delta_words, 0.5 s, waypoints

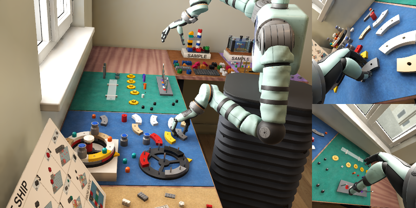R 112 373 1480, 0 100 0, -96 0 26, 81, tips 13 -10 103, 18 89 104, 3 90 105. L 151 662 1127, 0 100 0, 95 0 33, 20, tips 13 -23 104, 17 -55 105, 3 -55 105. Base. Camera 1428, 3 43 90, 100 -8 0

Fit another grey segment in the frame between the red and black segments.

R right 0 tipaway 0 L left 8 up 47 near 9 cw 5 close 15t501486496i500510497m500505499 B500500500
